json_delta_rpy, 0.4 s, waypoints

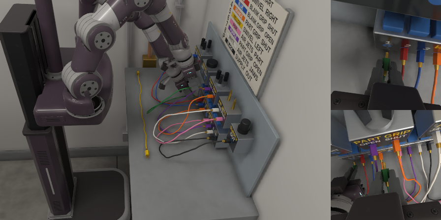R 490 -27 201, 43 -1 -90, -1 -100 0, 14. L 518 98 58, 57 -1 -82, -2 -100 0, 15. Base. Camera 175 -955 888, 16 74 -65, 99 -13 9

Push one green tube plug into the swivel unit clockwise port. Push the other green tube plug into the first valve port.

{"right": {"position": {"x": 0.0, "y": 0.1, "z": 0.0}, "grip": 0.00}, "left": {"position": {"x": 4.9, "y": 1.4, "z": 2.9}, "grip": 0.00}, "base": {"forward": -0.1, "left": 0.0, "turn_left": 0.0}}
